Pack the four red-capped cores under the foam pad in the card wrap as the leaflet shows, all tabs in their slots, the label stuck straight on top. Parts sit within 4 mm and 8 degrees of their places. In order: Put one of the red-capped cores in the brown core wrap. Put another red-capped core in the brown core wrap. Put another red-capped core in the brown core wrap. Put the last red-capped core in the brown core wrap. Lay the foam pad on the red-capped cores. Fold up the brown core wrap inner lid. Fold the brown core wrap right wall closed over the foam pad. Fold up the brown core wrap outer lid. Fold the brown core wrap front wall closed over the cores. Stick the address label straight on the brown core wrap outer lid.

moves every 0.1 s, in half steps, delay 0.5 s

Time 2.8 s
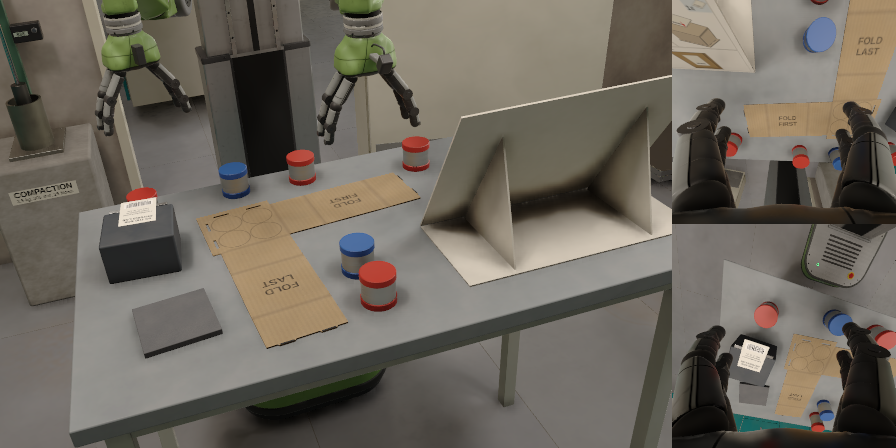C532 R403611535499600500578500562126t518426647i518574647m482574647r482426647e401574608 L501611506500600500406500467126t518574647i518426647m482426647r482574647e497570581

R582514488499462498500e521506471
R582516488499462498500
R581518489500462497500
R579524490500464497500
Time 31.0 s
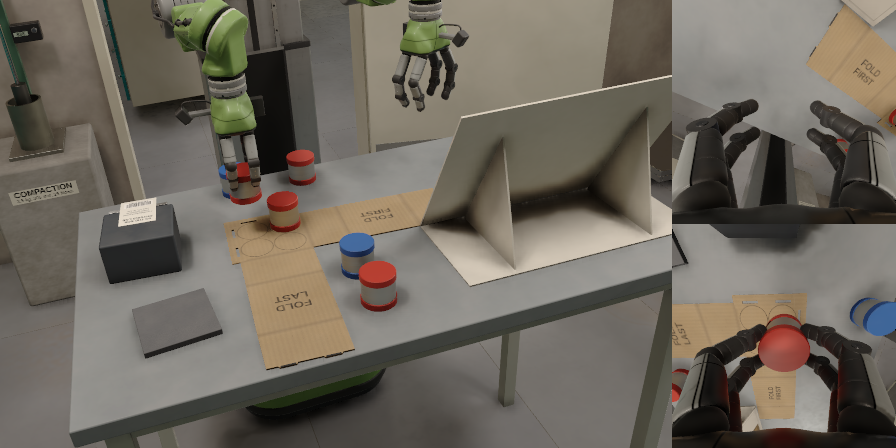C532 R446632511500600500474500597036t519474646i518526646m482526646r482474646e415577581 L534622561499600499429499429057t519536646i518464646m482463646r482537646e502579629

Ri502486496m502486496r502514496
Ri502486496m502486496r502514496
Ri502486496m502486496r502514496
Ri502486496m502486496r502514496 L498500501
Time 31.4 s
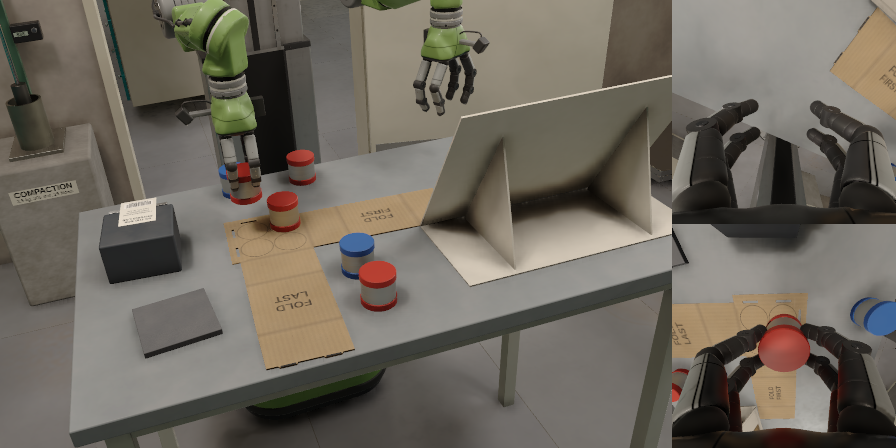C532 R446632510500600500474500597036t518474646i518526646m482526646r482474646e415577581 L540626565500600499429499429057t519536646i518464646m482463646r482537646e503581631

Ri502486496m502486496r502514496
Ri502486496m502486496r502514496 L497500502
Ri502486496m502486496r502514496
Ri502486496m502486496r502514496
R500500503i502486496m502486496r502514496
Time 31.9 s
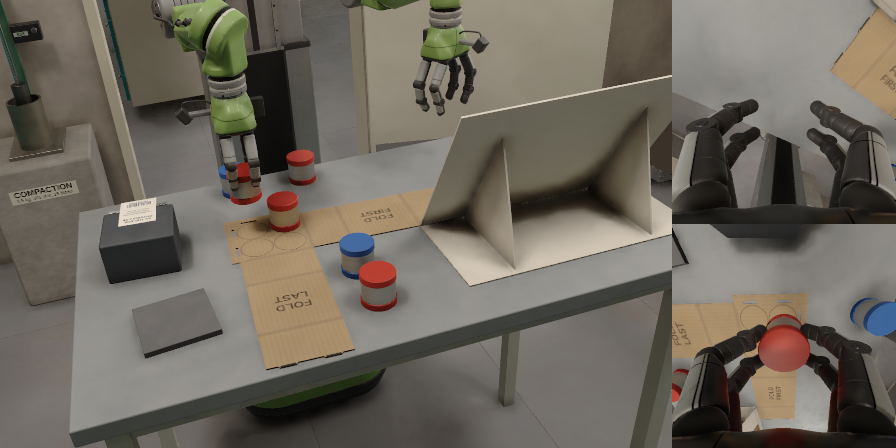C532 R446632510500600500474500597036t518474646i518526646m482526646r482474646e415577581 L539626565500600500429500429057t519536646i518464646m482463646r482537646e503581631

R500518503i502486496m502486496r502514496
R498538501i502486496m502486496r502514496
R498552501i502486496m502486496r502514496
R498552501i502486496m502486496r502514496
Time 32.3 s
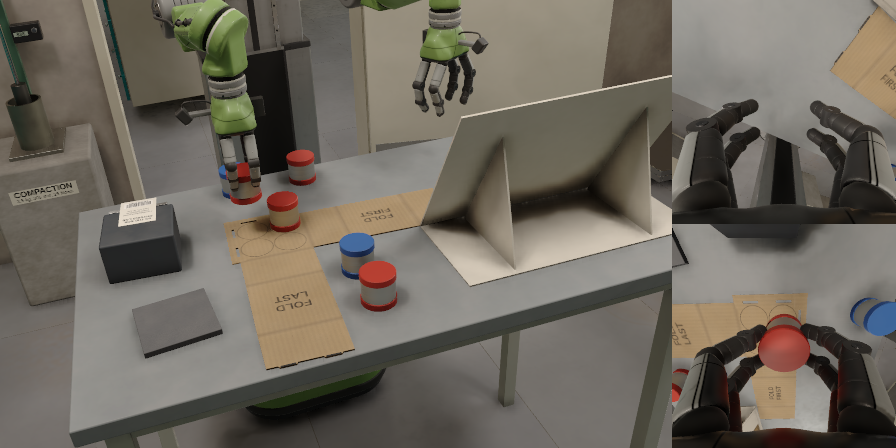C532 R446632510500600500474500597036t518474646i518526646m482526646r482474646e415577581 L539626565500600500429500429057t519536646i518464646m482463646r482537646e503581631

R501544502i502486496m502486496r502514496
R504534499i502486496m502486496r502514496
R503524500i502486496m502486496r502514496
R501516502i502486496m502486496r502514496
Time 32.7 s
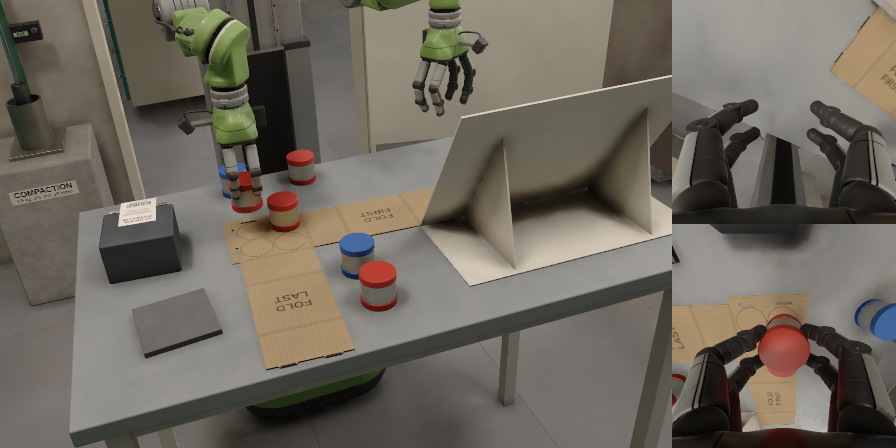C532 R446638510500600500474500597036t518474646i518526646m482526646r482474646e415578581 L539626565500600500429500429057t519536646i518464646m482463646r482537646e503581631

R500506500i502486496m502486496r502514496
R500502503i502486496m502486496r502514496
Ri502486496m502486496r502514496
Ri502486496m502486496r502514496
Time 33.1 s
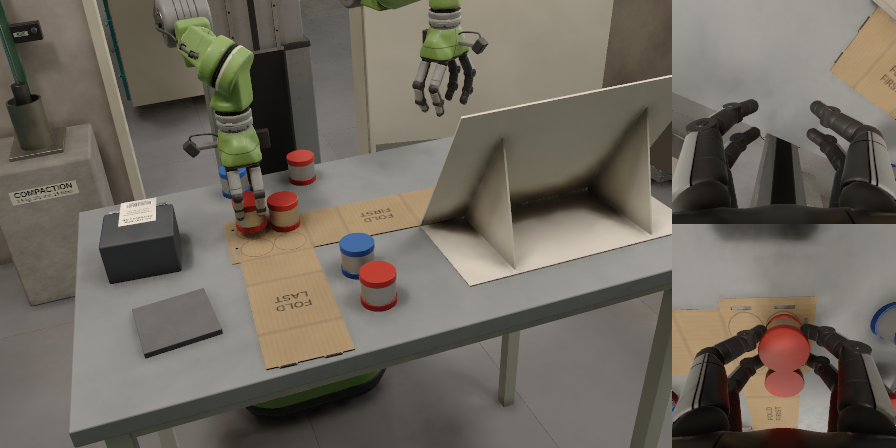C532 R446648510500600500474500597036t518474646i518526646m482526646r482474646e415582581 L539626565500600500429500429057t519536646i518464646m482463646r482537646e503581631

Rt500507498i502490497m502489497r502510497
Rt500502499i501496499m501496499r501504499
Rt500499500i500501500m500501500r500499500
Rt500499500i500501500m500501500r500499500
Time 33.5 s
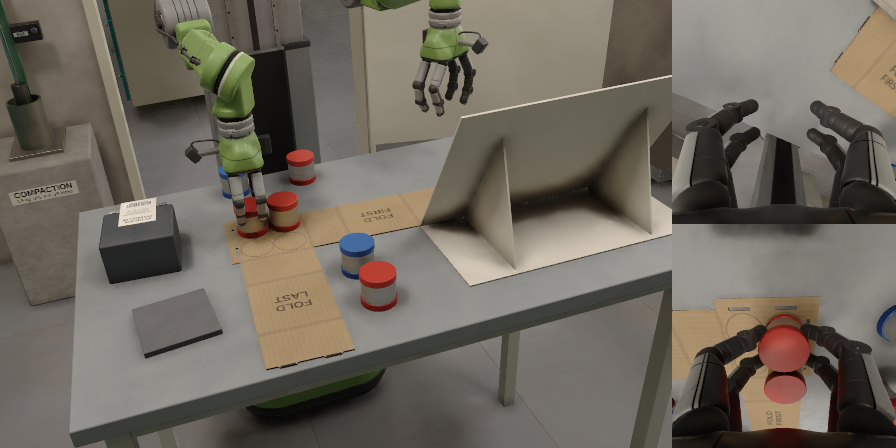C532 R446649510500600500474500597036t518474646i518526646m482526646r482474646e415582581 L539626565500600500429500429057t519536646i518464646m482463646r482537646e503581631

Rt500498500i500502500m500502500r500498500
Rt500498500i500502500m500502500r500498500
Rt500494500i500506500m500506500r500494500
Rt500492500i500509500m500509500r500490500
Rm500507500r500493500
Ri500504500m500504500
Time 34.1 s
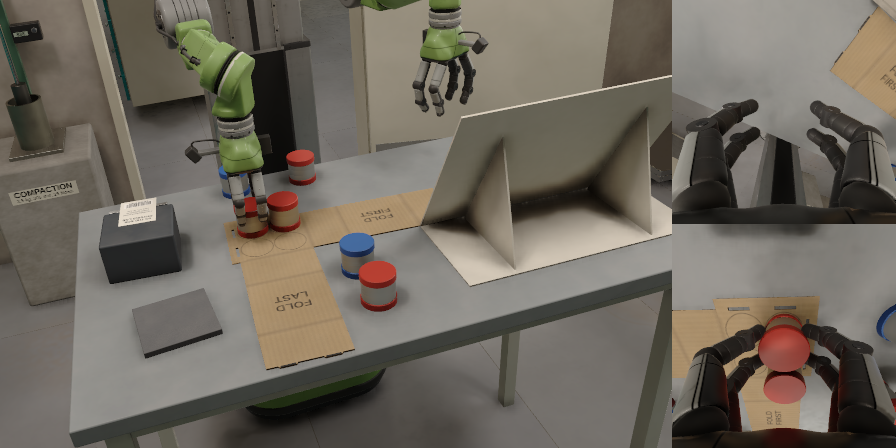C532 R446649510500600500474500597041t519472646i518528646m482529646r482472646e415582581 L539626565500600500429500429057t519536646i518464646m482463646r482537646e503581631

hold
hold
R498500501
hold
R500492503t500498500i500503500m500503500r500497500
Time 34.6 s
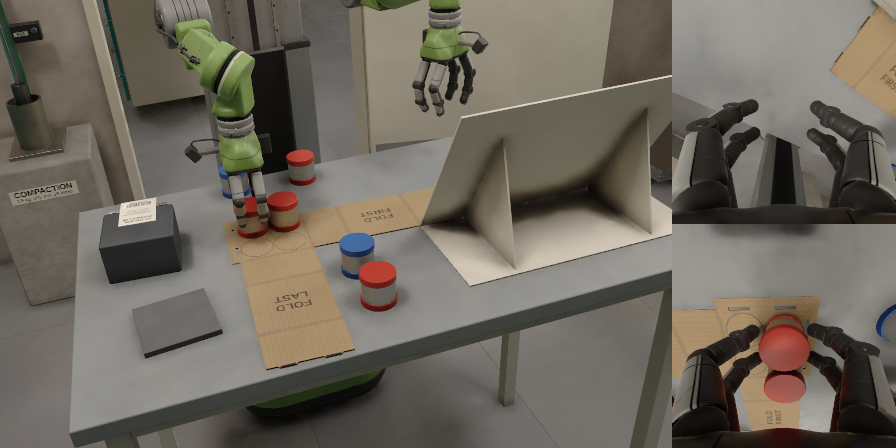C532 R446649510500600500474500597055t519465646i518535646m482536646r482464646e415582581 L539626565500600500429500429057t519536646i518464646m482463646r482537646e503581631

R500478503
R500464503
R498454501
R504446512500494500500e501478504
R512442533500484500500
R522450558500476500500
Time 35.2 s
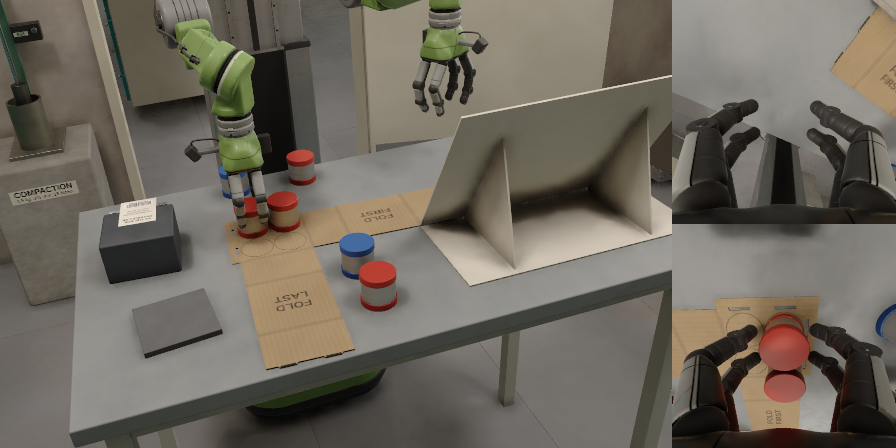C532 R446648510500600500474500597059t519463646i518537646m482537646r482463646e415582581 L539626565500600500429500429057t519536646i518464646m482463646r482537646e503581631

R531468581501470502500
R537482594501468502500 L500498503
R540492597503466500500
R538498598503466500500
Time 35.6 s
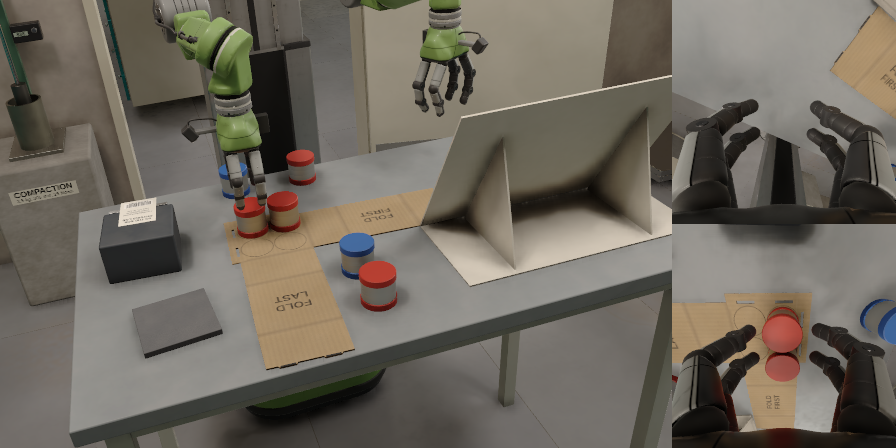C532 R447637513500600499469501595061t519462646i518539646m482539646r482461646e415578584 L539626565500600500429500429057t519536646i518464646m482463646r482537646e503580631

R538502598502468499500
R538508598502468499500
R537514597503468500500
R532522583503470500500
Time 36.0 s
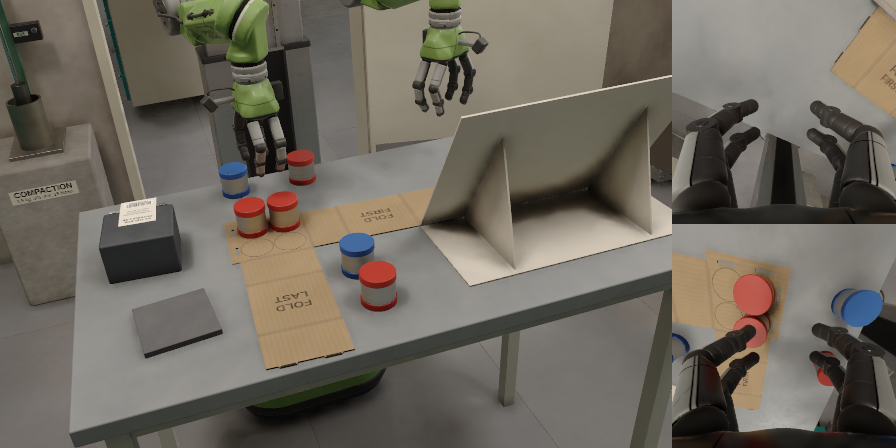C532 R454632528500600499452501588061t519462646i518539646m482539646r482461646e414578592 L539626565500600500429500429057t519536646i518464646m482463646r482537646e503580631

R523534560502474499500
R513534535502484499500
hold
hold
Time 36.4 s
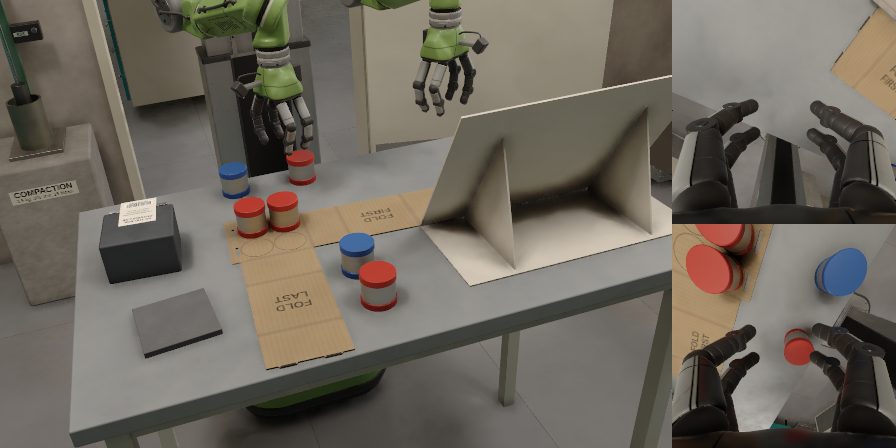C532 R462633548500600499433501574061t519462646i518539646m482539646r482461646e410580604 L539626565500600500429500429057t519536646i518464646m482463646r482537646e503580631

hold
hold
hold
hold
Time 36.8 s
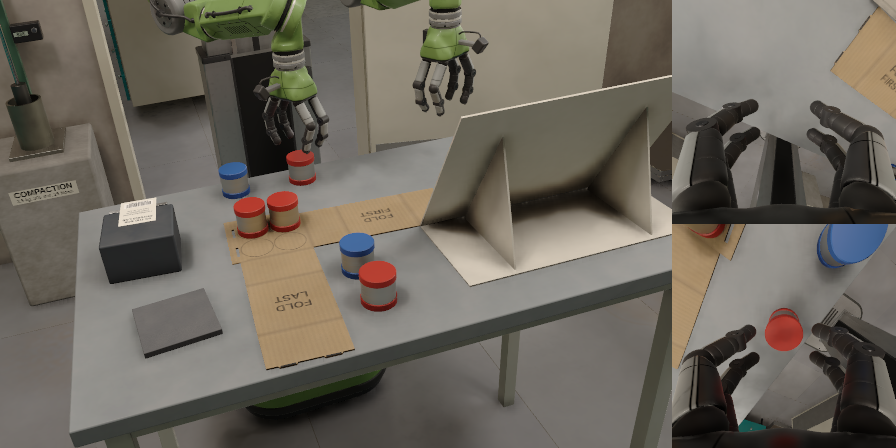C532 R466639559500600500422500563061t519462646i518539646m482539646r482461646e407582608 L539626565500600500429500429057t519536646i518464646m482463646r482537646e503580631

R498500501500498500500
hold
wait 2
R497520502
R497542502
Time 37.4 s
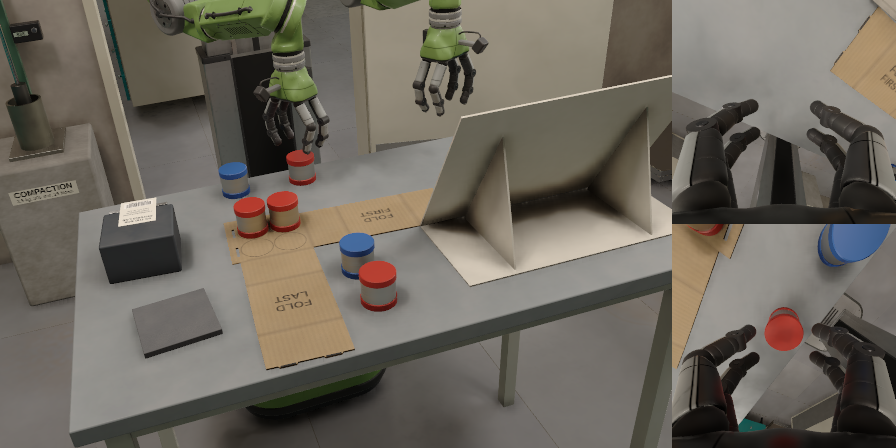C532 R466639559500600500422500563061t519462646i518539646m482539646r482461646e407582608 L539626565500600500429500429057t519536646i518464646m482463646r482537646e503580631

R498550501
R500544503
R500526503
R498510501
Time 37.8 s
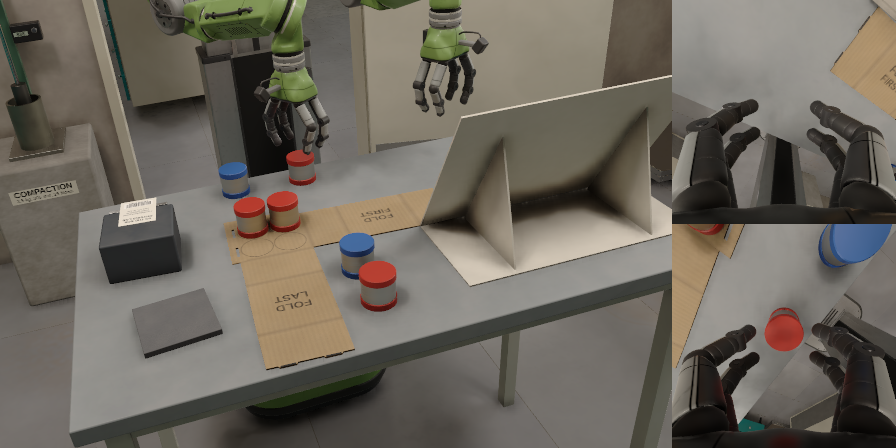C532 R466641559500600500422500562061t519462646i518539646m482539646r482461646e407582608 L539626565500600500429500429057t519536646i518464646m482463646r482537646e503580631

R498500501
hold
Rt500503500i500497500m500497500r500503500
Rt500508500i500492500m500492500r500508500
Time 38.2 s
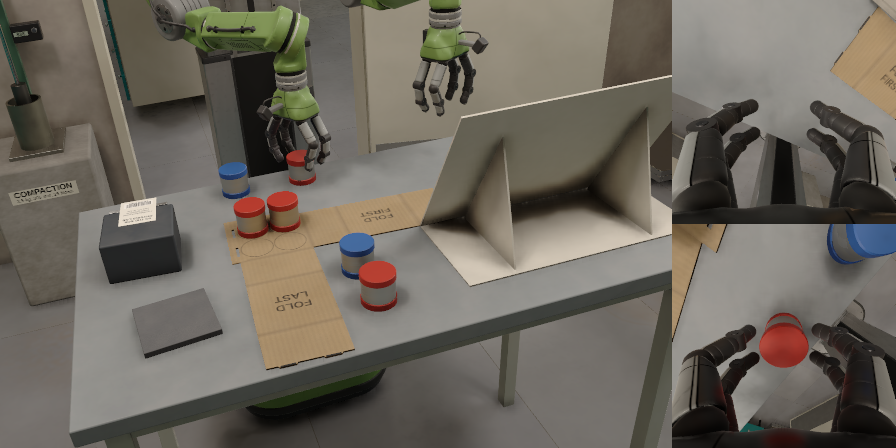C532 R466649559500600501422499562061t519462646i518539646m482539646r482461646e407585608 L539626565500600500429500429057t519536646i518464646m482463646r482537646e503580631

Rt500512500i500488500m500488500r500512500
Rt500511500i500488500m500488500r500512500
Rt500510500i500489500m500489500r500511500
Rt500502499i500496499m500496499r500504499
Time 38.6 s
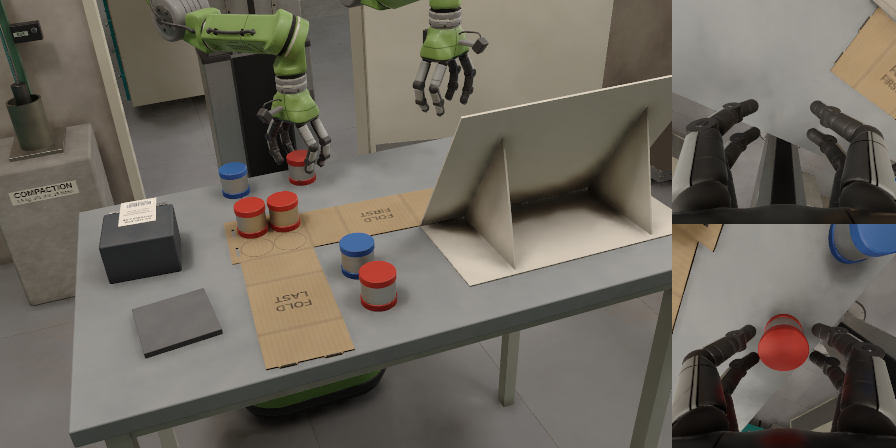C532 R466650559500600500422500562061t519462646i518539646m482539646r482461646e407585608 L539626565500600500429500429057t519536646i518464646m482463646r482537646e503580631

Rt500505498i500491497m500490497r500509497
Rt500509497i500486495m500485495r500514495
Ri500487496
Rm500487497
